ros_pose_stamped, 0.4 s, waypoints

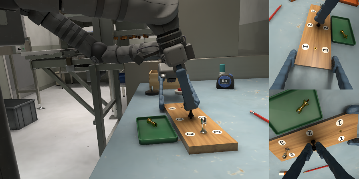R 708 101 841, 25 13 -96, -25 97 6, 10. L 657 224 802, 29 -65 -70, -91 -41 0, 100. Camera 778 -446 1009, -37 90 -22, 93 37 -7
right_pose: {position: {x: 0.7083, y: 0.1014, z: 0.8412}, orientation: {x: -0.121, y: 0.983, z: 0.047, w: 0.133}}
right_gripper: {position: 0.0100}
left_pose: {position: {x: 0.6571, y: 0.2236, z: 0.8018}, orientation: {x: 0.774, y: -0.503, z: 0.321, w: 0.210}}
left_gripper: {position: 0.1005}

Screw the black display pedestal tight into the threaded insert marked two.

right_pose: {position: {x: 0.7083, y: 0.1014, z: 0.8405}, orientation: {x: 0.391, y: 0.909, z: 0.110, w: 0.091}}
right_gripper: {position: 0.0080}
left_pose: {position: {x: 0.6566, y: 0.2236, z: 0.8017}, orientation: {x: 0.773, y: -0.505, z: 0.321, w: 0.211}}
left_gripper: {position: 0.0910}
